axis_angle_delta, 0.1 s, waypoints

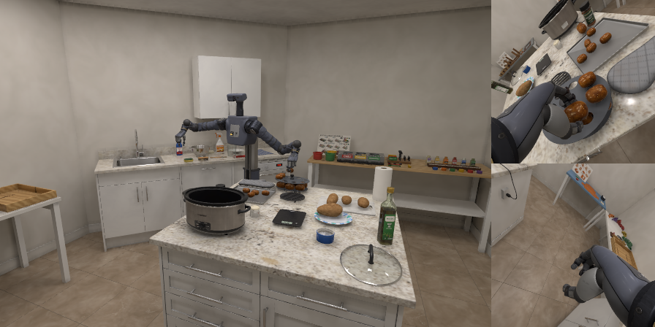R 520 -291 288, 0 -1 -100, 97 26 0, 22, tips 15 21 124, 15 73 126, 7 43 74, -10 40 66, -21 39 59. L 105 645 145, 0 0 -100, -95 -31 0, 34, tips 15 -22 124, 24 -70 125, 6 -70 125, -10 -43 55, -22 -42 51. Base. Camera 1956 1990 715, -69 -69 -22, -71 71 0

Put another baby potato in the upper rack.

right position: 0.1 0.0 0.0; rotation: 0.02 0.01 1.00 0.5; gripper: 2.2; thumb: 0.0 0.0 0.0; index: 0.0 0.0 0.0; middle: 0.0 0.0 0.0; ring: 0.0 0.0 0.0; little: 0.0 0.0 -0.1
left position: -0.3 0.3 -3.6; rotation: 0.55 -0.50 -0.67 0.6; gripper: 2.0; thumb: 0.1 -1.5 -0.3; index: -0.1 0.8 -0.2; middle: 0.0 0.7 -0.2; ring: 0.0 0.0 0.0; little: 0.0 0.0 0.0
base: 0.0 0.0 0.0
